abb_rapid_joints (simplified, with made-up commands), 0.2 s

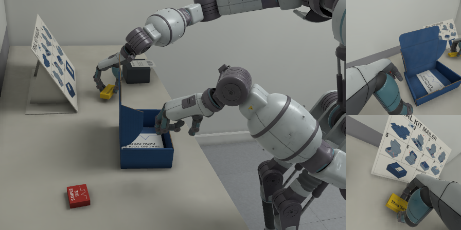R joints 80 41 -79 88 33 -69 75, 830 -235 44, 0 -1 -100, 94 -34 0, 35, tips 21 29 153, 30 85 154, 6 85 154. L joints 29 42 -3 121 50 -79 32, 626 282 172, -1 -35 -94, -100 1 0, 51, tips 21 -9 153, 21 -107 155, 9 -54 93. Torso joints 510. Base. Camera 819 1204 772, -16 -85 -50, -99 13 10
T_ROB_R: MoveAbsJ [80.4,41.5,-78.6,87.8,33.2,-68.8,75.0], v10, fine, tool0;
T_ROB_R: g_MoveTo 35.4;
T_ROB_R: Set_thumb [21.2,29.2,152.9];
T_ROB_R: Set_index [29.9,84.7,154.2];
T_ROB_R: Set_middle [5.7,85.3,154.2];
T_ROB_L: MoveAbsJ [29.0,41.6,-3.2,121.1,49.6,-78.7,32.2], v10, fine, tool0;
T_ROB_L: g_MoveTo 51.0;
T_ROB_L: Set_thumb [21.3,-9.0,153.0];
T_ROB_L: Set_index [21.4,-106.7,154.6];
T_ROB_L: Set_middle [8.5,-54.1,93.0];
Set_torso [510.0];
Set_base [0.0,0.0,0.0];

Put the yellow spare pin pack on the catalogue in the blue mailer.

T_ROB_R: MoveAbsJ [83.4,43.0,-77.6,91.4,36.0,-72.4,73.5], v300, fine, tool0;
T_ROB_R: g_MoveTo 20.4;
T_ROB_R: Set_thumb [21.6,40.4,150.8];
T_ROB_R: Set_index [29.8,77.7,152.5];
T_ROB_R: Set_middle [5.8,81.4,153.2];
T_ROB_L: g_MoveTo 50.9;
T_ROB_L: Set_thumb [21.0,-9.8,153.0];
T_ROB_L: Set_index [21.4,-106.5,154.6];
T_ROB_L: Set_middle [8.7,-54.6,93.6];
Set_base [-0.1,0.0,0.0];
